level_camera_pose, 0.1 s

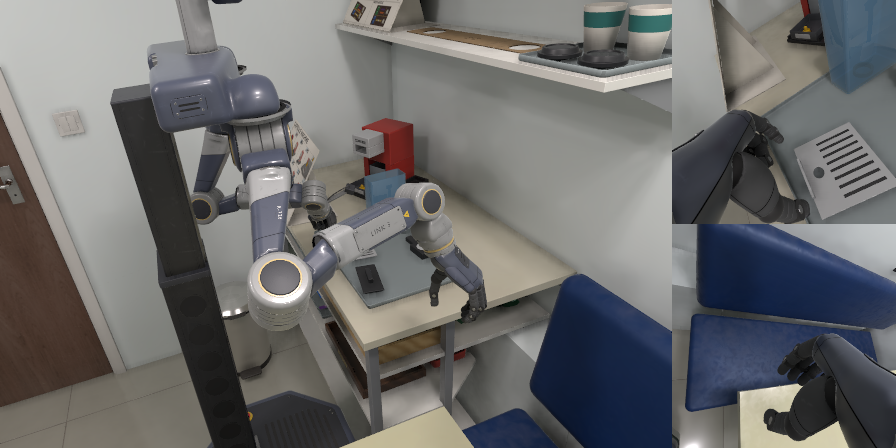R 170 611 744, -25 97 3, 94 25 -25, 44, tips 15 17 124, 21 76 126, 4 77 125, -12 77 122, -27 79 109. L -71 744 1286, 24 97 5, 21 0 -98, 51, tips 15 -2 124, 15 -92 126, 6 -44 74, -10 -40 66, -21 -39 59. Base. Camera 827, -4 48 88, 100 9 0
R542653436475597503594525475044t500500500i500500500m500500500r500500500l500500500 L482686571524597505521500402051t500500500i500500500m500500500r500500500l500500500 B500500500

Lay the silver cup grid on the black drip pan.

R542653436475597503594525475045i500501500 L483691572
